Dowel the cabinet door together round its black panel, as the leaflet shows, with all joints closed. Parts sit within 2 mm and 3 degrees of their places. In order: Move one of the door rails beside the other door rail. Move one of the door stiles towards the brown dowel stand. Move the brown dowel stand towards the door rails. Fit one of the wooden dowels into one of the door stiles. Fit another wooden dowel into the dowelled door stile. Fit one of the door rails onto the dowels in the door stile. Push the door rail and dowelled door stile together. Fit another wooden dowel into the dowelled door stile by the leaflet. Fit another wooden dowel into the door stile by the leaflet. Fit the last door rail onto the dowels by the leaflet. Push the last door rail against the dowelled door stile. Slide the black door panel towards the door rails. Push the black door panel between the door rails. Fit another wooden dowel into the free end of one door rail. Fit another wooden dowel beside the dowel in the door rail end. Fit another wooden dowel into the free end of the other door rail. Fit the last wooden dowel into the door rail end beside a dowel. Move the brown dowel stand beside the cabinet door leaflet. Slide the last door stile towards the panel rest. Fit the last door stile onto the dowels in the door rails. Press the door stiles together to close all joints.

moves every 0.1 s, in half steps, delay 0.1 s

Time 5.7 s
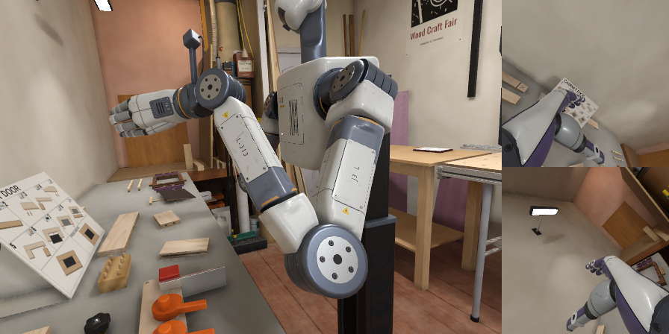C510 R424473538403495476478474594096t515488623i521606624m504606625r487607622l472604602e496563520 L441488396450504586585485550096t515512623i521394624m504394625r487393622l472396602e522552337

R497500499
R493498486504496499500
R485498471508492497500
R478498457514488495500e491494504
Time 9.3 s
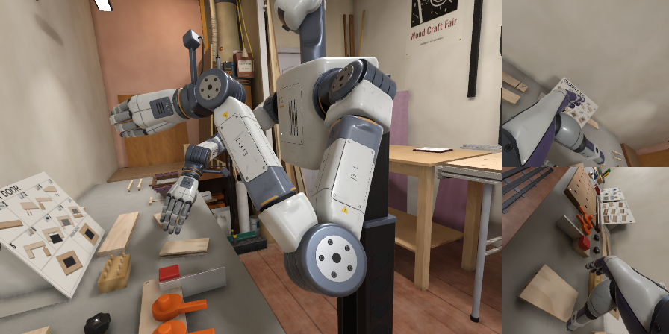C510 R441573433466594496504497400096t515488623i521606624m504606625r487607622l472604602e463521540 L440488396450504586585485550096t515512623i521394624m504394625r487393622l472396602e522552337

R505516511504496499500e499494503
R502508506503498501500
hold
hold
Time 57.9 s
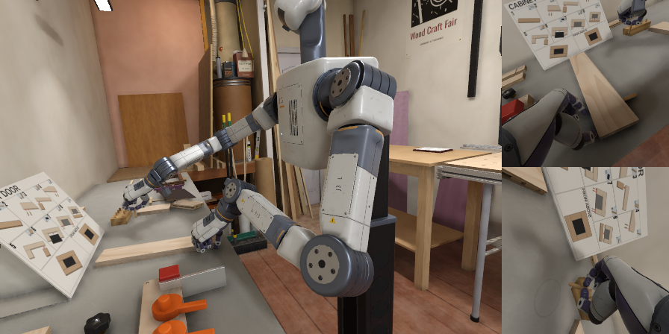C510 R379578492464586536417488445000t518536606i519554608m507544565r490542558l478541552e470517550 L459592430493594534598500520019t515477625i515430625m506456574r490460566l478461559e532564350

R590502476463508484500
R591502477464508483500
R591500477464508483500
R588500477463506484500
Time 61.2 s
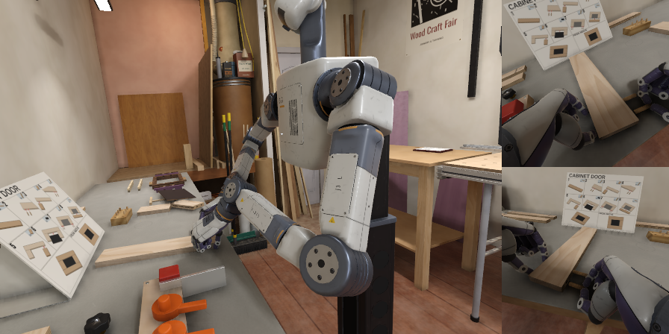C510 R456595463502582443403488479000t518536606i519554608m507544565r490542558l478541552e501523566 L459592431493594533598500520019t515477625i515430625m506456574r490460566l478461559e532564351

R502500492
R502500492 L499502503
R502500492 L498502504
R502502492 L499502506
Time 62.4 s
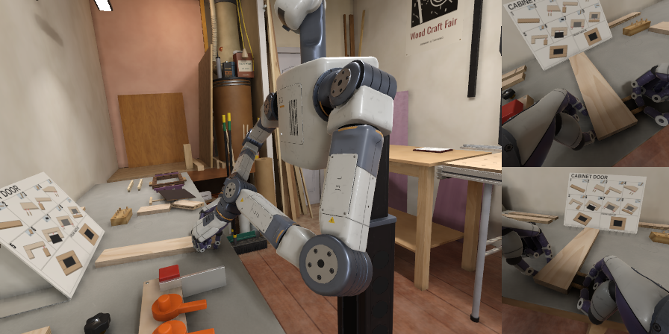C510 R456595460502582443403488479001t518533607i519555608m507544565r490542558l478541552e500524565 L459592431493594533598500520019t516477624i515430626m506456574r490460566l478461559e532564350

Rt500499500i499506500m500500506
Rm500500506r500499506
Rt500502499m500500505l500500502 Lt499500500
Rm500500504r500499504
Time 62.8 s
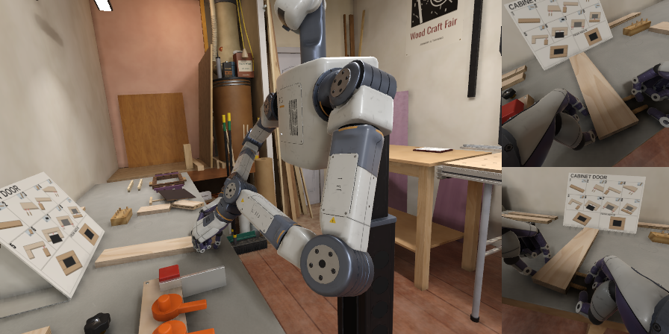C510 R456595461502582443403488479007t518531607i518562608m507543571r490541563l478540555e501524565 L459592430493594534598500520019t517477624i515430626m506456574r490460566l478461559e532564350

R501494502r500500502l501500502 Li499500499
R499480506r500500502 Lt498500499
R498474508502500499500l500500502
R497478507l500500502
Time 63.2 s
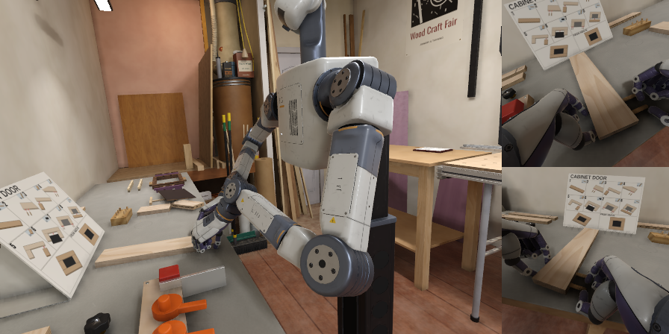C510 R456592461502582443403488479006t518532607i518562608m507543574r490541565l479540557e500521566 L459592430493594533598500520018t516477624i515430625m506456574r490460566l478461559e532564350

R499486503 Lt498500500
R499494503 Li500500501
Rl501499501 Lt500498500i501502500m500500499r500500499
Lt500492499i501508499m500500497r500500497l501499498
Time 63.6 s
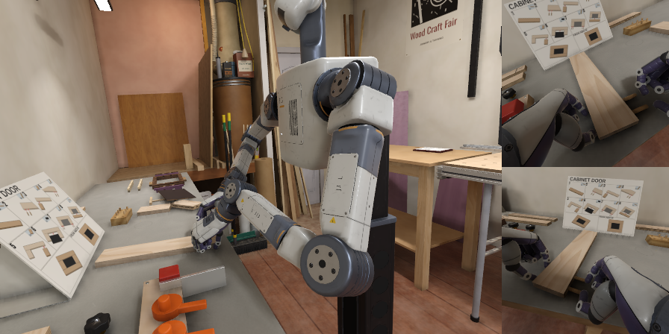C510 R456590462502583444403488479006t518532607i518562608m507543574r490541566l478540559e500519567 L459592430493594533598500520018t515477624i515430625m506456574r490460566l478461559e532564350

Lt501487498i502513497
Lt500502501i500497501m500500501r500500501l500500501
Rt500497504i499504506
Rt500486514i497517515
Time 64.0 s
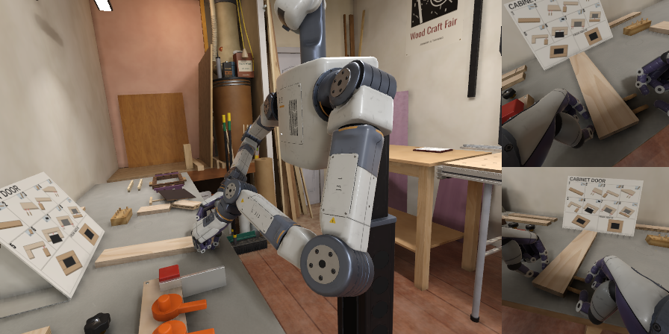C510 R456590462502583444403488479007t518532607i518563608m507543574r490541566l479539560e500519567 L459592430493594533598500520009t516470623i516435625m506456573r490460565l479461559e532564350

Rt500472518i497533516 L500500500t499506501i499497500
Rt499463512i499533509
Rt499474504i500524500 Lt499504500
Rt498485499i501511498 Lt499504500
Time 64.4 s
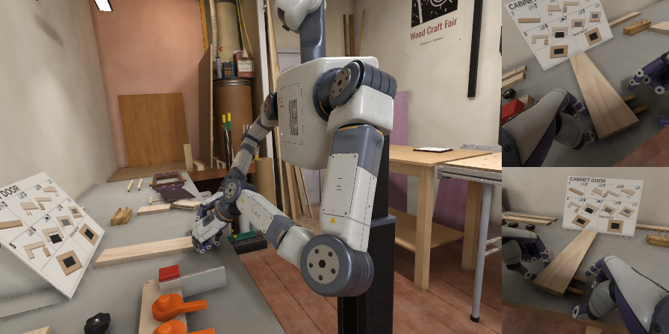C510 R456590462502583444403488479063t517495625i515602625m507544574r490541566l479539560e500519567 L459592430493594533598500520018t515476624i515430625m506456574r490460566l478461560e532564350

Rt498493498
hold
R500496500
R498476504
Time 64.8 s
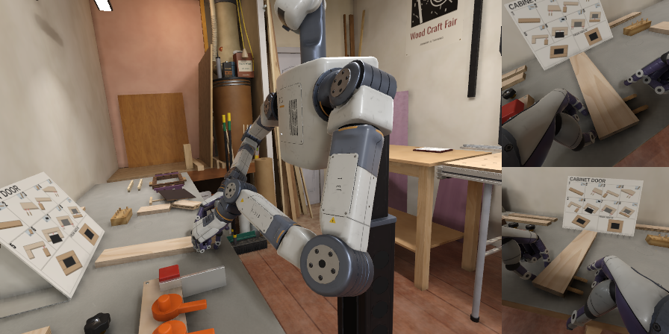C510 R456590462502583444403488479072t515488623i515606624m507544574r490541566l479539560e500519567 L459592430493594533598500520020t515478624i515430625m506456574r490460566l478461560e532564350

R494456509500502500500t500503501i500499500
R478450525503512498500t500503501i500497501 Lt500501501
R461456538504524495500
R447462550506530494500
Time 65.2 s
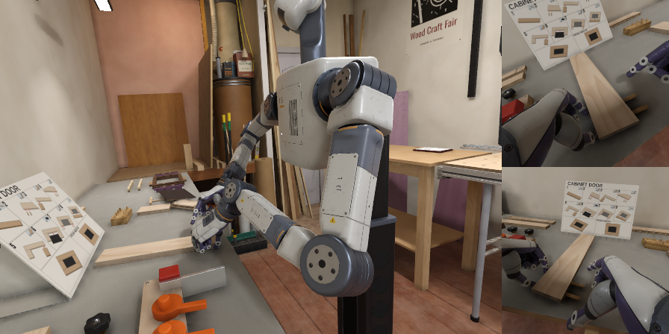C510 R452581467499583445401490487068t515490624i515604624m507544574r490541566l479539560e499511570 L459592430493594534598500520020t515478625i515430625m506456574r490460566l478461560e532564350

R440468555506534491500 Lt499500500
R439472556508536490500
R439476556509538492500
R439480556507538493500
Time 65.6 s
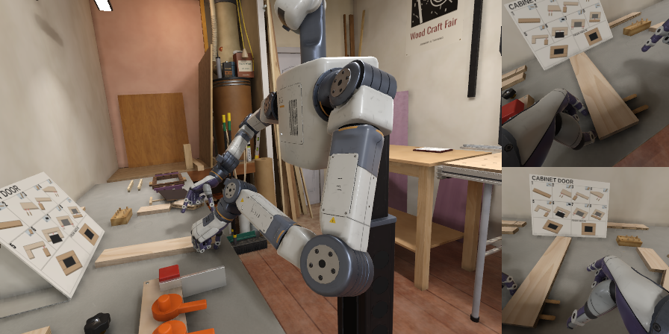C510 R439575478491586450401496511068t515490624i515603625m507544574r490541566l479539560e498504571 L459592430493594533598500520019t515477625i515430625m506456574r490460566l478461560e532564350

R439486556507538493500
R439492556509538492500
R439496553509536492500
R438498554509536492500 Lt500500499
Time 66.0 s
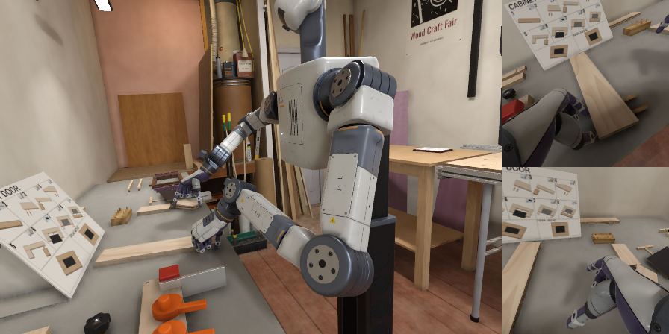C510 R427573490484589458407501537068t515490624i515603625m507544574r490541566l479539560e496504570 L459592430493594533598500520019t515477625i515430625m506456574r490460566l478461560e532564350

R439500553509536492500e479518487
R438500554507538493500
R438500554507538493500 Lt500499500
R438500554509538492500
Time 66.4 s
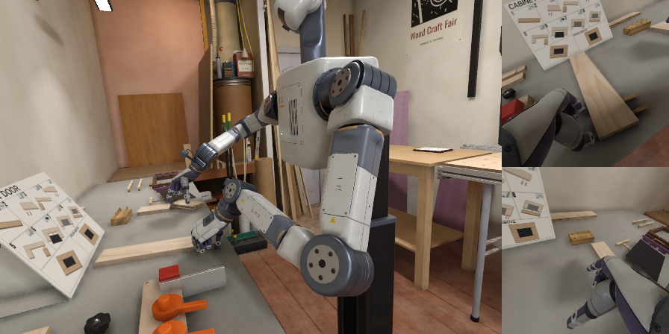C510 R415573500480592466418503558068t515490624i515603625m507544574r490541566l479539560e492509568 L459592430493594533598500520019t515478624i515430625m506456574r490460566l478461560e532564350

R438500554509536492500
R438502554509536492500
R438504554509538492500
R435506554507538493500
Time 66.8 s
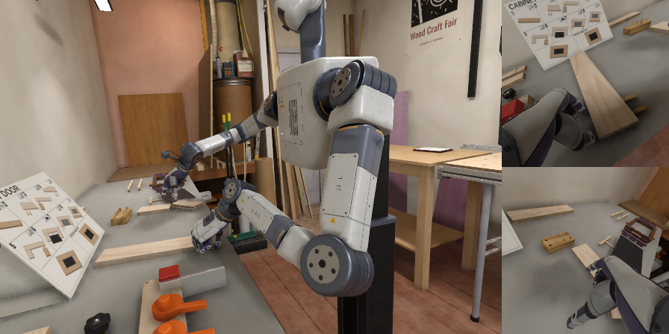C510 R401573514478595478439504579068t515491624i515603625m507544574r490541566l479539560e486516562 L459592430493594533598500520019t515477624i515430625m506456574r490460566l478461560e532564350

R435512554507538493500 Lt500499500
R436518555509536492500
R438520554509536492500e452524450
R439520553509536492500e450518447
